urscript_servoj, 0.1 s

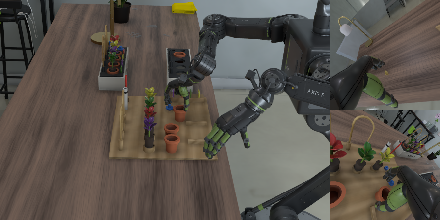R joints 82 28 -96 108 49 -103 121, 479 -123 89, 0 -1 -100, 75 -66 0, 67, tips 15 6 125, 24 88 125, 6 88 125, -10 40 66, -22 39 60. L joints 46 107 -34 128 81 -67 48, 368 422 258, 0 0 -100, -96 -26 0, 96, tips 15 12 123, 21 -106 124, 4 -106 125, -13 -107 122, -28 -104 102. Torso joints 356. Base. Camera 576 1563 1008, -3 -87 -49, -100 1 3
servoj([1.4359, 0.4891, -1.6736, 1.8928, 0.8530, -1.8023, 2.1057]) # right
rq_move(78) # right
set_thumb([0.015, 0.006, 0.125]) # right
set_index([0.024, 0.088, 0.125]) # right
set_middle([0.006, 0.088, 0.125]) # right
set_ring([-0.010, 0.040, 0.066]) # right
set_little([-0.022, 0.039, 0.060]) # right
servoj([0.8033, 1.8611, -0.5913, 2.2336, 1.4065, -1.1609, 0.8358]) # left
rq_move(0) # left
set_thumb([0.015, 0.012, 0.123]) # left
set_index([0.021, -0.106, 0.124]) # left
set_middle([0.004, -0.106, 0.125]) # left
set_ring([-0.013, -0.107, 0.122]) # left
set_little([-0.028, -0.104, 0.102]) # left
set_torso([0.356])
set_base([0.000, 0.000, 0.0000])

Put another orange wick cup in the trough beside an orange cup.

servoj([1.4321, 0.5667, -1.6771, 1.9737, 0.8393, -1.8010, 2.1010]) # right
rq_move(77) # right
servoj([0.8030, 1.8612, -0.5932, 2.2311, 1.4062, -1.1589, 0.8338]) # left
set_base([0.000, 0.000, 0.0001])
